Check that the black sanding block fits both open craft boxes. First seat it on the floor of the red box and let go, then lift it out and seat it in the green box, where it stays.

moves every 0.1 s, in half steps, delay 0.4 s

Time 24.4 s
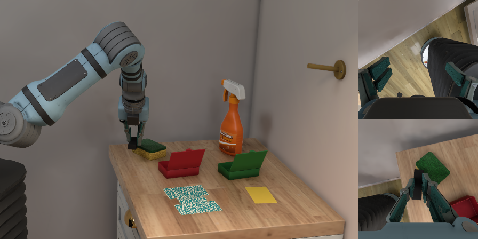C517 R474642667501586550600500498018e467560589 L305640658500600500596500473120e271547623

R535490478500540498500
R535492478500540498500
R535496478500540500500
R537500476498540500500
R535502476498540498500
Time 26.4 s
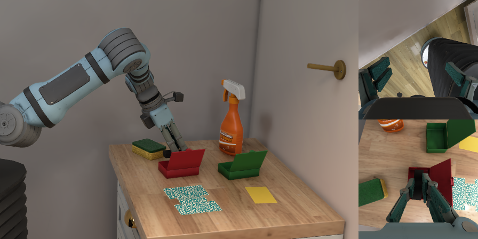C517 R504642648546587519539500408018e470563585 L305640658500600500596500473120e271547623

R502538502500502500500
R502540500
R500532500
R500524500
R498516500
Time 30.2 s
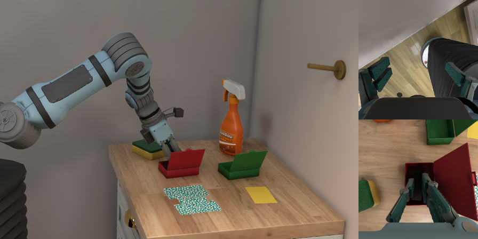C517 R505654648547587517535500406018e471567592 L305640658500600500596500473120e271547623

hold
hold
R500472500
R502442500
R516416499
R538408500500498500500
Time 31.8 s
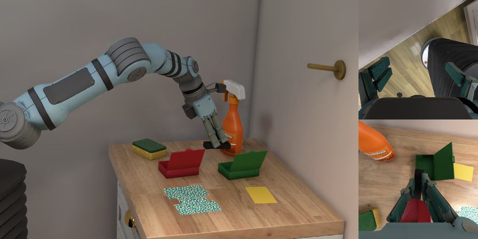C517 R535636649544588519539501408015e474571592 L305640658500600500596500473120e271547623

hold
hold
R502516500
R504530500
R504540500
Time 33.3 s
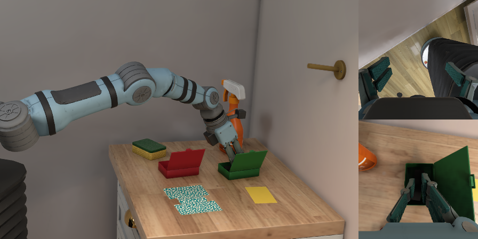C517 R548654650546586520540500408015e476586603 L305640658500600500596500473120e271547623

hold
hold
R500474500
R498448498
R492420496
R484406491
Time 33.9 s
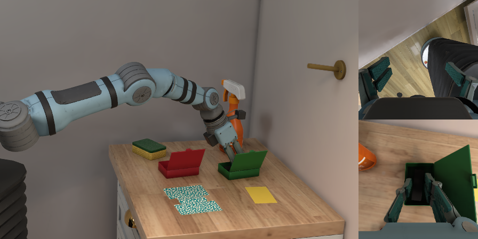C517 R548654650546586520540500408030e476586603 L305640658500600500596500473120e271547623

R473402484
R465412480500500502540
R465430480500500502540
R471456482498500502540
R483478489498500500540
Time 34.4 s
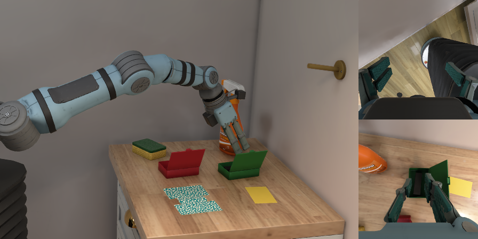C517 R546637649546586521540500409030e475579599 L305640658500600500596500473120e271547623

R494494496498500500540
R500502498500500502524
R500502500
R500500500500500500500
hold
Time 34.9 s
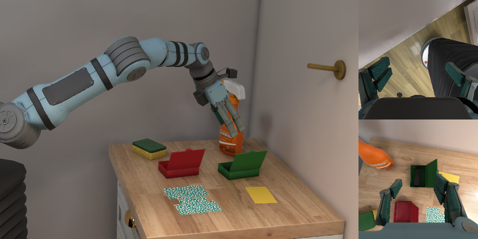C517 R539624645546586521541500409085e473568588 L305640658500600500596500473120e271547623

hold
hold
hold
hold
hold
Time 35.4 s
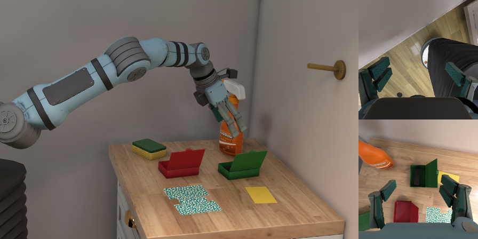C517 R539624645546586520541500409100e473568588 L305640658500600500596500473120e271547623

hold
hold
hold
hold
hold
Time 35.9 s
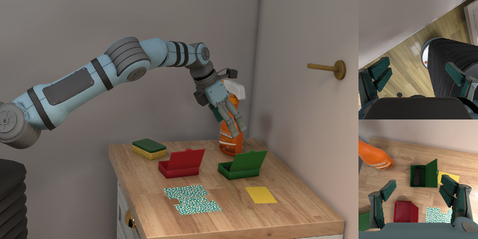C517 R539624645546586520541500409100e473568588 L305640658500600500596500473120e271547623

hold
hold
hold
hold
hold
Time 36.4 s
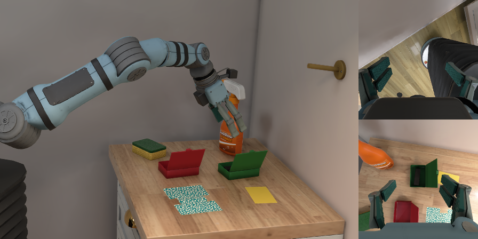C517 R539624645546586520541500409100e473568588 L305640658500600500596500473120e271547623

done
